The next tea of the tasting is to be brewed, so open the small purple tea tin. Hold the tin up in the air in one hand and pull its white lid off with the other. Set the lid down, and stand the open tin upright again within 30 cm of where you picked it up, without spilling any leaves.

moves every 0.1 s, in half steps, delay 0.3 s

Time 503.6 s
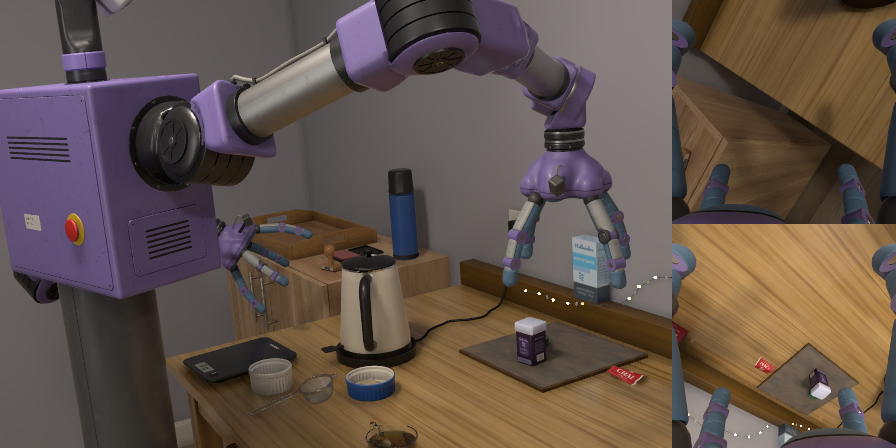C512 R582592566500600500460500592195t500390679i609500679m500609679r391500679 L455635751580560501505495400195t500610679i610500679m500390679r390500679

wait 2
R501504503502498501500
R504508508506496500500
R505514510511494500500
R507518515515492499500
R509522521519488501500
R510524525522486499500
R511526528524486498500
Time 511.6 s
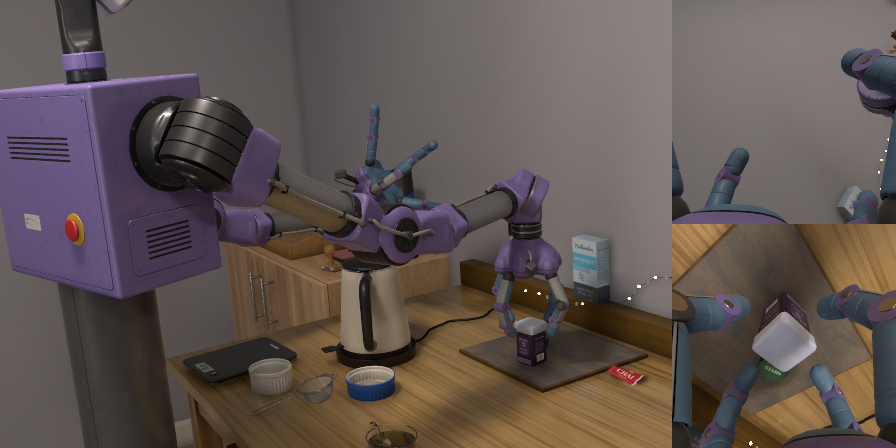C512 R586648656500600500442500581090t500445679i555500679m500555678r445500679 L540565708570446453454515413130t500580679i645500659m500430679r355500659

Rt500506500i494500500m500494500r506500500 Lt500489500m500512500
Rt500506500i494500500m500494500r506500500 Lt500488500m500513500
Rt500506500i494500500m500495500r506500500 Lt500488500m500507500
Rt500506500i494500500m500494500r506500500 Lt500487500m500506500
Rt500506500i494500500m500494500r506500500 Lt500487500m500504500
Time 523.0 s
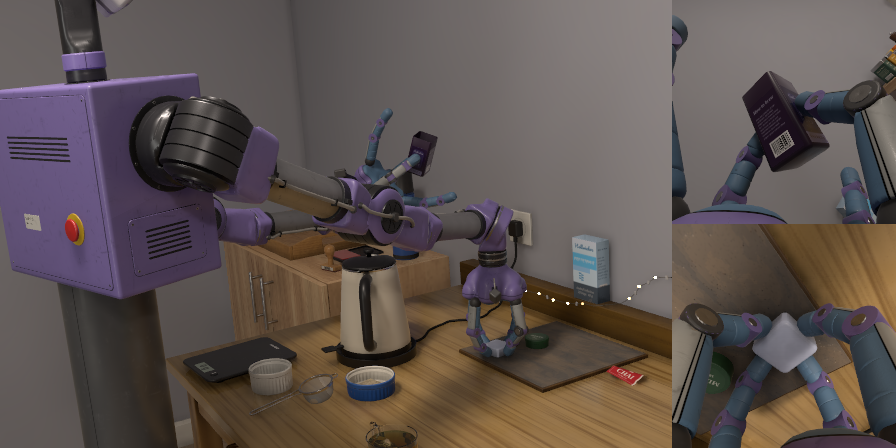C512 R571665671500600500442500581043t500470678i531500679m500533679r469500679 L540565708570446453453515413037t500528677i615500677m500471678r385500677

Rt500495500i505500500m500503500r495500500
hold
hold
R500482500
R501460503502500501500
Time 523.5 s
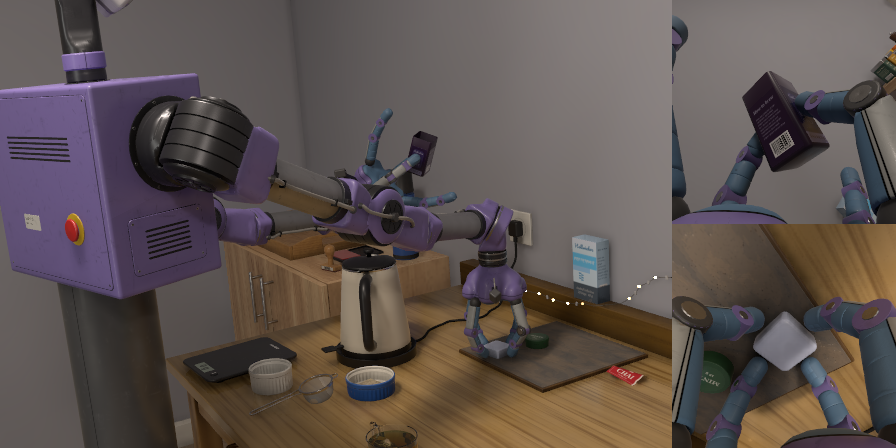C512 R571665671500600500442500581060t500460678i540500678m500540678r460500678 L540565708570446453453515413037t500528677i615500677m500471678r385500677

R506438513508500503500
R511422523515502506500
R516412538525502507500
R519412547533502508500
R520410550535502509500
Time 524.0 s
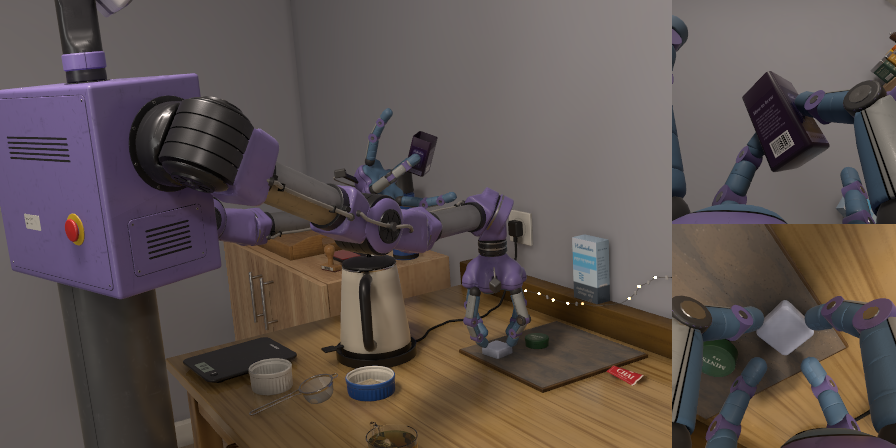C512 R572657672500600502442498581060t500460678i540500679m500540678r460500679 L540565708570446453453515413037t500528677i615500677m500471678r385500677

R519406547535500509500
R516404542535498509500
R514402537533498508500
R511398534530496507500
R508398531526494503500
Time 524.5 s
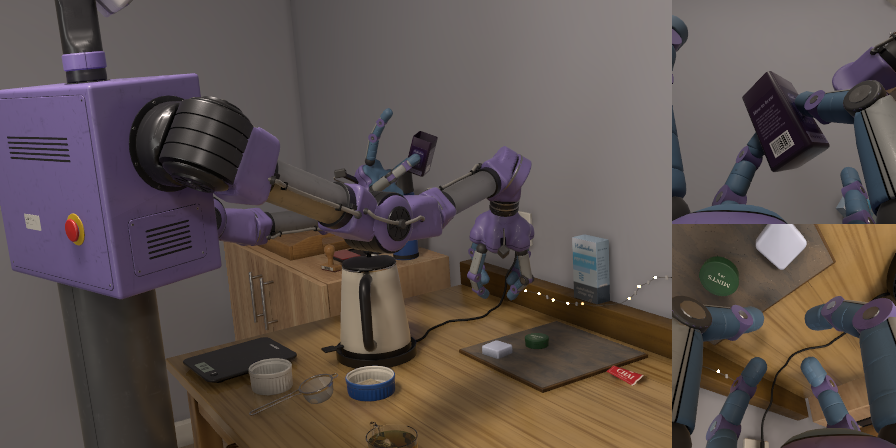C512 R576633685494595530444472578060t500460678i540500679m500540678r460500679 L540565708570446453453515413037t500528677i615500677m500471678r385500677

R505398527523492502500
R502396524521490501500
R499394521517488500500
R498394518513486499500
R494392515510486497500
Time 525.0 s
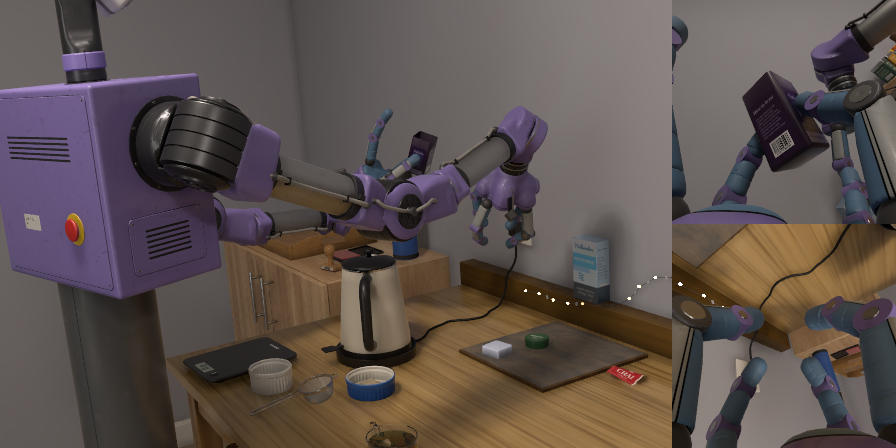C512 R578605695488584553442450565060t500460678i540500679m500540678r460500679 L540565708570446453453515413037t500528677i615500677m500471678r385500677

R491392512506484496500
R486392510503482492500
R478394509499482491500
R464400506494480493500
R447406506489478494500
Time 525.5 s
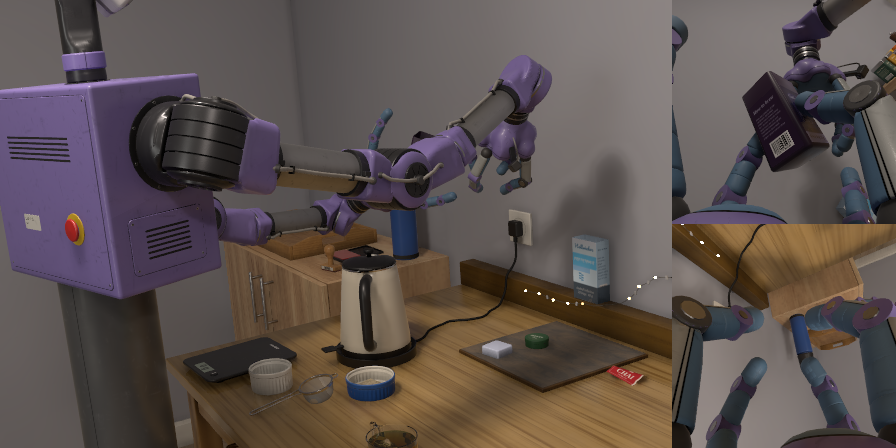C512 R577576700482578560434445551060t500460678i540500679m500540678r460500679 L540565708570446453453515413037t500528677i615500677m500471678r385500677

R428422505482476496500
R413442504478476496500
R412466506474480497500
R421486507474484497500
R438498505479490499500
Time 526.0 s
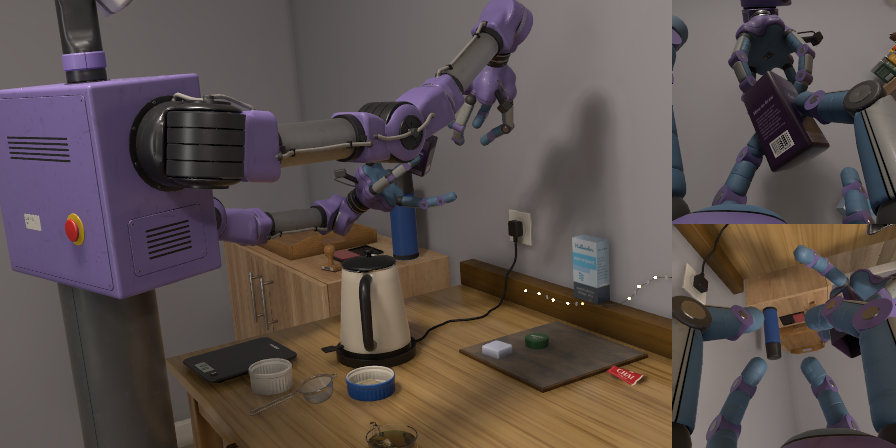C512 R565550701477583551422453541060t500460678i540500679m500540678r460500679 L540565708570446453453515413037t500528677i615500677m500471678r385500677

R461504503485494499500
R483504500
hold
hold
hold
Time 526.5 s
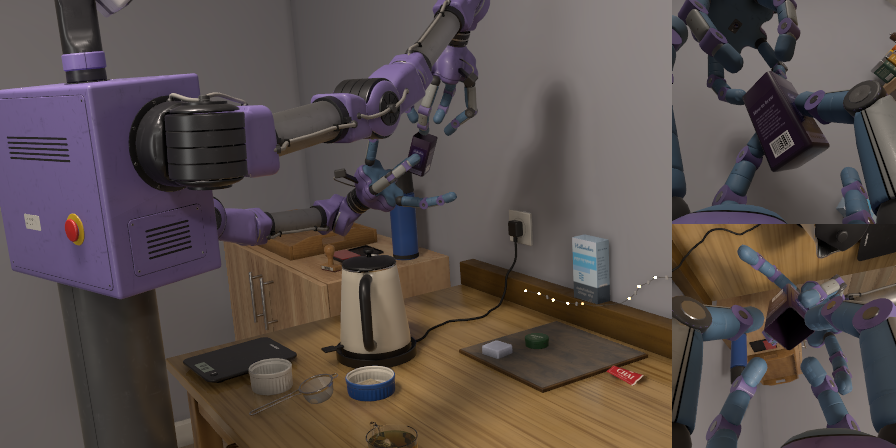C512 R547546702474592531416463539060t500460678i540500679m500540678r460500679 L540565708570446453453515413037t500528677i615500677m500471678r385500677

R496510500 Lt500465477m501552457
R492522504502498501500
R491530507
R490530509
R493526508
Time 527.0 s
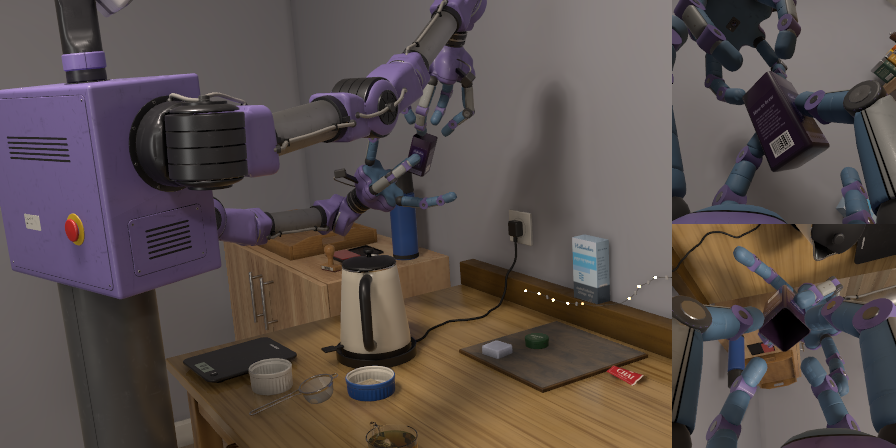C512 R546547702474592530415463539060t500460678i540500679m500540678r460500679 L540565708570446453453515413037t500528677i615500677m500471678r385500677

R493522506
hold
hold
R500500500
Rt500504500i495500500m500496500r505500500
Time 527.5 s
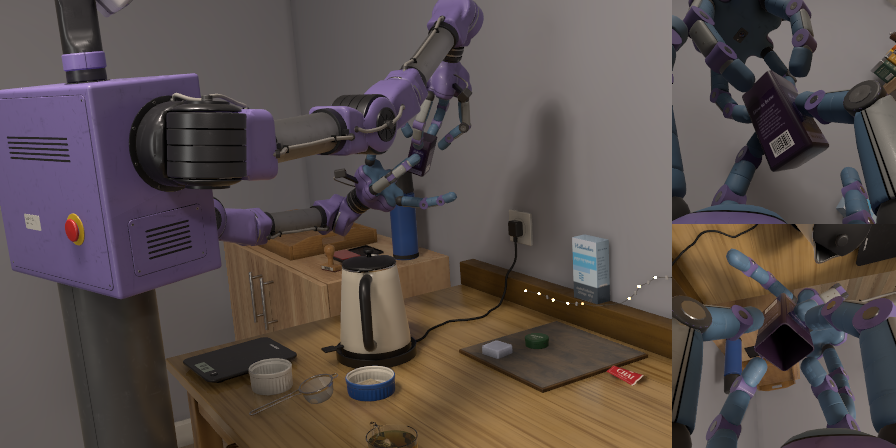C512 R544554704473591530415463538060t500460678i540500679m500540678r460500679 L540565708570446453453515413037t500528677i615500677m501471678r385500677

hold
Ri495500500m500496500r505500500
Rt500504500i495500500m500496500r505500500
Ri495500500m500496500r505500500
Rt500504500i495500500m500496500r505500500
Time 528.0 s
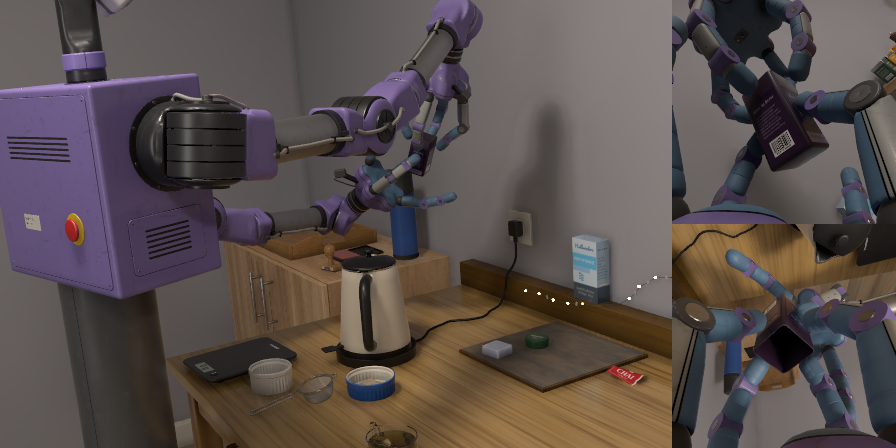C512 R544554704473591530415463538053t500464678i536500679m500536679r464500679 L540565708570446453453515413037t500528677i615500677m501471678r385500677

Rt500504501i495500500m500496500r500499500 Lm499552457
Ri495500500m500495500
Rt500504500i499500500m500501500
Rt500503499i495500498m500495498r507501498
Rt500508496i487500494m501487494r516501494
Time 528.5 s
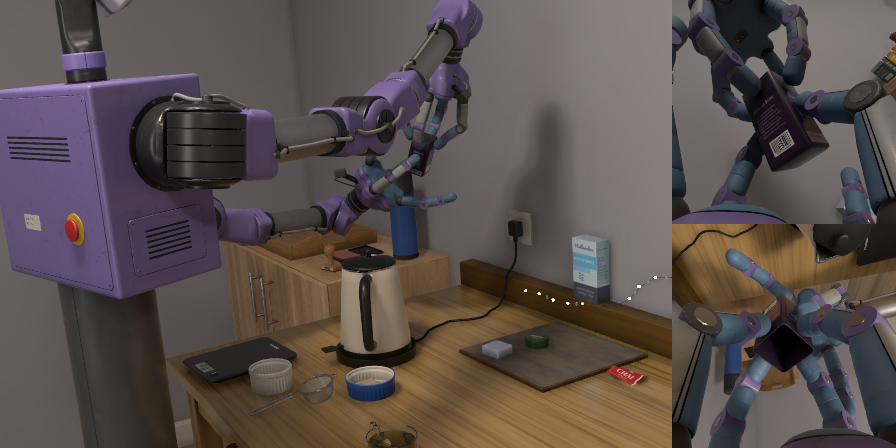C512 R544554704473591530415463538043t500469679i530500679m500532679r467500679 L540565708570446453453515413037t500528677i615500677m500471678r385500677

Rt500513492i479499489m501478489r523500489
Rt500510495i485499493m500484493r516500493
Rt500510495i484500492m500484492r517500492
Rt500511495i482500491m500482491r519501491
Rt500513494i480500490m500480490r521501490
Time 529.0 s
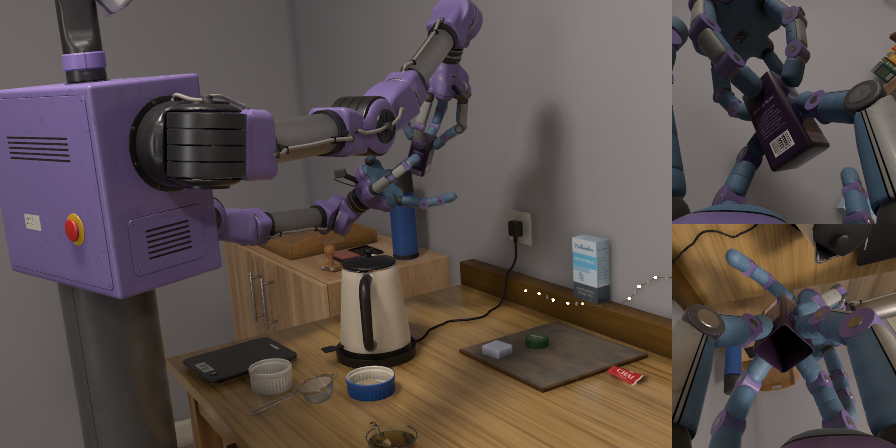C512 R544554704473591530415463538039t500471678i528500678m500530678r469500678 L540565708570446453453515413037t500528677i615500677m500471678r385500677

Rt500514493i479500489m500479489r522501489
R500500500 Lt500481490m500530482
Lt500499500m500501500
Lt500502500m500498500
Lt500504500m500496500
Lt500506500i509500496m500494500r491500496
Lt500507500i516500491m500494500r480500490
Lt500504500i517500491r482500490
Li516500490r484500489
R510504497 L497500501t500511501i512500491m500488501r487500490
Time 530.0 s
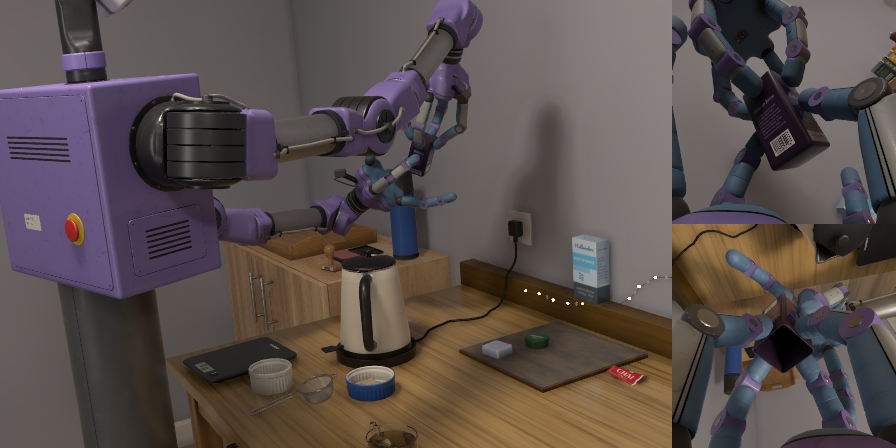C512 R544555704473592530415463538039t500471678i528500678m500530678r469500678 L540565708570446453453515413047t500533678i617500676m500467678r383500676

R525510490 L491500501t500512501i511500491r490500492
R542526479499502497500 L484502503i508500494m500490500r494500495
R552546468493508495500 L479500505
R557566461489512496500 L472500507i502500499
R558578459485514494500 L466500505r499500499
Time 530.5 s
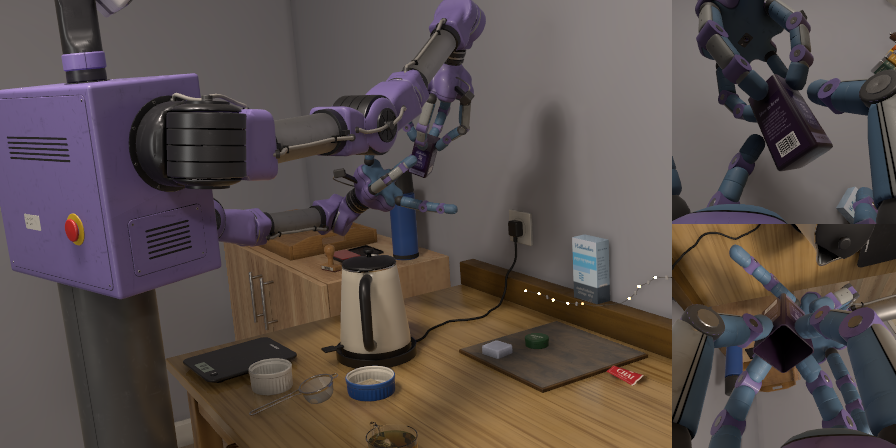C512 R546556703473592530415463538039t500471678i528500678m500530678r469500678 L539565708570446453453515413072t500546679i640500662m500455679r357500660

R555584454483516494500 L464500506
R551586453482516491500 L465500508i501500499
R548588451482518491500 L470500506
R544590450482518491500 L475500504i502500498
R542590449484520492500 L482500504
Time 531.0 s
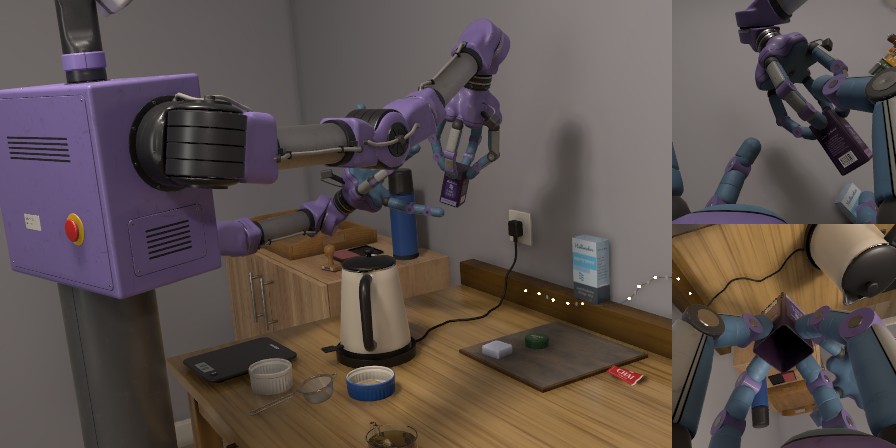C512 R561573692480595523418471550039t500471678i528500678m500530678r469500678 L531565710570447453453515413080t500549679i645500659m500450679r354500658

R539590452484520492500 L486500503
R536592449484520492500
R534594449486518491500
R532594448488516491500 L500500500
R529594449492514493500
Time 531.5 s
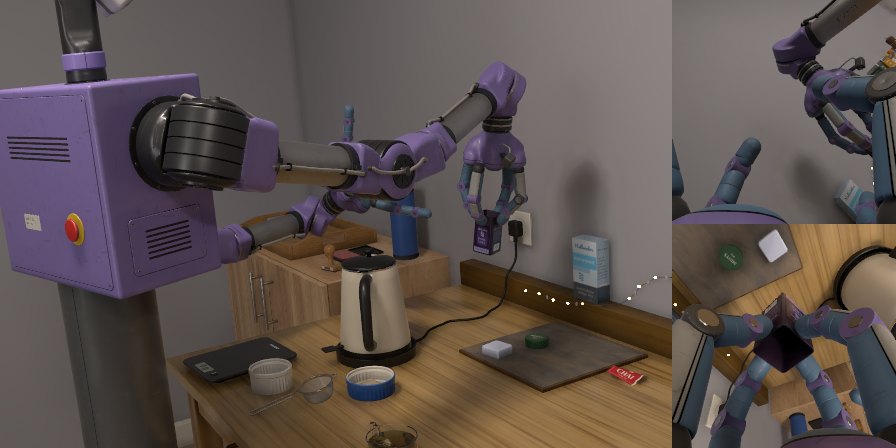C512 R573598679490599510427486567039t500471678i528500678m500530678r469500678 L525565711570447453453515413080t500549679i644500659m500450679r354500657

R528594446495514492500
R526594446497512490500
R522592453498508493500
R518592464500506496500
R510580478500504496500
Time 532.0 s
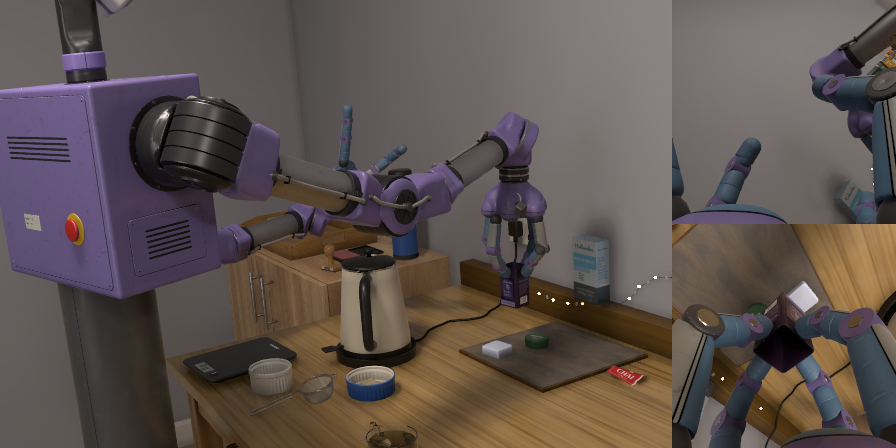C512 R582623664497600501438498578039t500471678i528500678m500530678r469500678 L525565711570446453453515413080t500549679i644500659m500450679r354500657

R504560489
R501540498
R500526500
R500516500
R500506500
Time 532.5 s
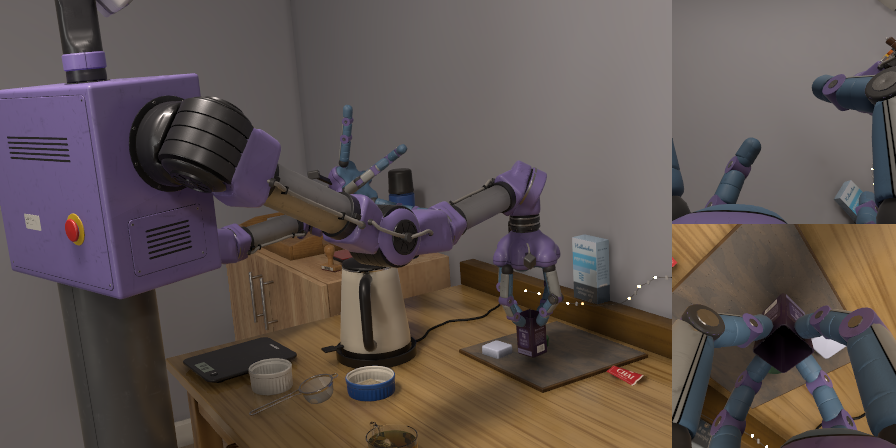C512 R586645656502600500442501581039t500471678i528500678m500530678r469500678 L525565711570446453453515413080t500549679i644500659m500450679r354500657

hold
Ri479501489m499480490r521501490
hold
hold
Rt500511495i483501492m500483493r517500492
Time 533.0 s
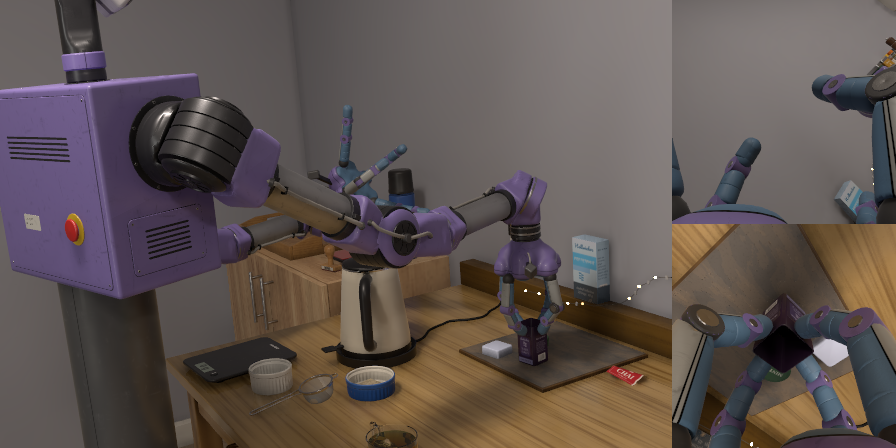C512 R586649656502600500442501581039t500471678i528500678m500530678r469500678 L525565711570446453453515413080t500549679i644500659m500450679r354500657

Rt500504498i493500497m500494497r507500497
Rt500499500i501500500m500501500r499500500
Rt500497500i503500500m500503500r497500500
Rt500496500i504500500m500505500r496500500
Rt500492500i510500500m500508500r493500500
Ri508500500m500506500
Rr497500500
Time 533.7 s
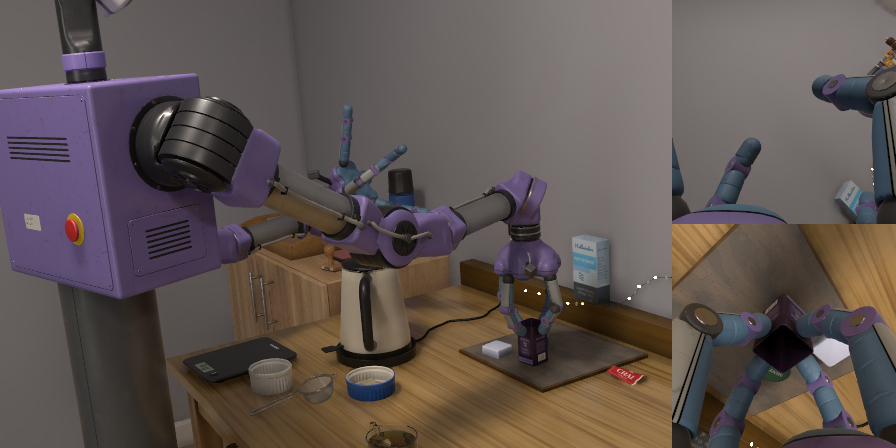C512 R586649656502600500442501581043t500469678i530500678m500532678r467499679 L525565711570446453453515413080t500549679i644500659m500450679r354500657

R500498500t500495500i506500500m500505500r495500500
R500486500t500487500i514500500m500513501r487501500
R498468499
R497444497503500497500r492500500
R492430493507500494500r497500500
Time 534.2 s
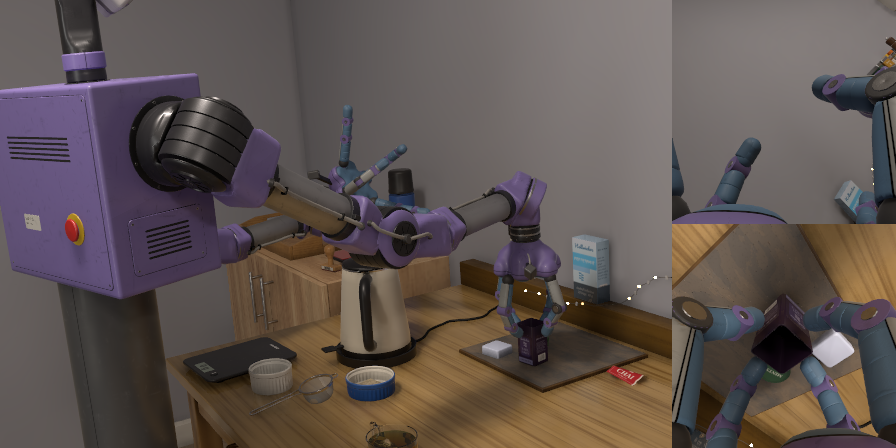C512 R586649656502600500442501581060t500460678i539500678m500540678r460499679 L525565711570446453453515413080t500549679i644500659m500450679r354500657

R487438489510500489500
R480458484514500486500
R476470478515500482500
R473468475518500479500
R471466474522500476500
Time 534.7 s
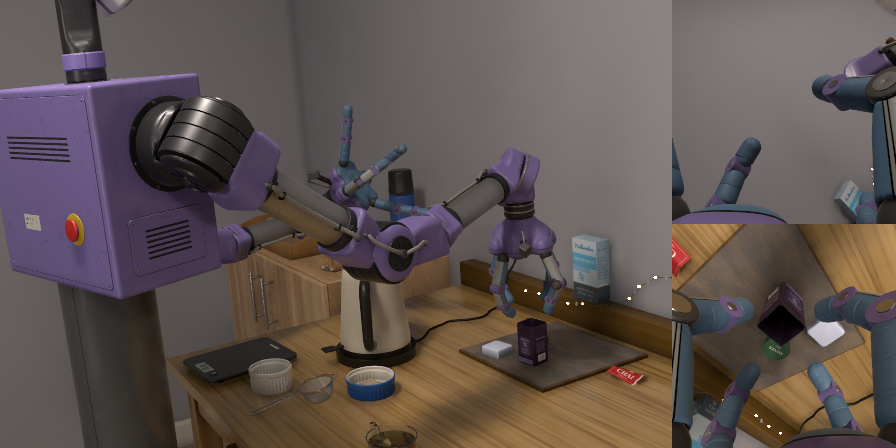C512 R585635655507600505442500581083t500448678i552500678m500551679r448500679 L525565711570446453453515413080t500549679i644500659m500450679r354500657

R472468477521500478500
R476474478516500480500
R482482485511500487500
R488488491507500492500
R497494497
